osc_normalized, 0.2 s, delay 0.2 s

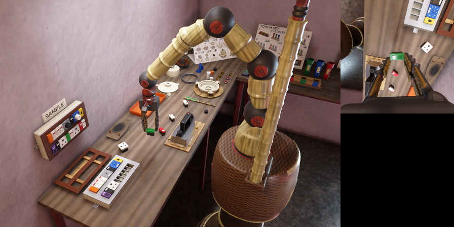R 531 63 189, 0 -1 -100, 96 27 0, 43. Base. Camera -47 1026 1122, 35 -72 -61, -90 -44 0

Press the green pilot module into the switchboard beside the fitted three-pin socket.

[0.049, 0.346, -0.098, 0.007, 0.001, -0.094, 0.50, 0.000, 0.000, 0.000]
